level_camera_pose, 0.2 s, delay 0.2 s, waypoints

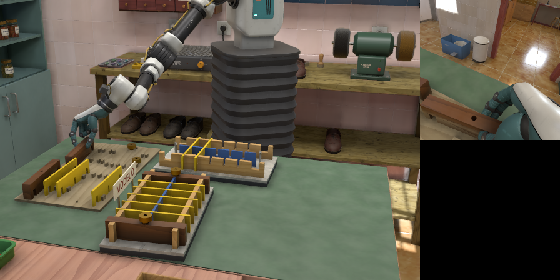R -413 590 1606, -7 90 -43, -99 0 16, 18, tips 15 31 124, 24 64 125, 6 64 125, -10 41 57, -21 40 52. Base. Camera 640, 0 34 94, 100 0 0
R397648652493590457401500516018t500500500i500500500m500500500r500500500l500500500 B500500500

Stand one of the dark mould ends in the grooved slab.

R397647652493590457401500516003t503524491i498488496m499487495r500496501l500501499
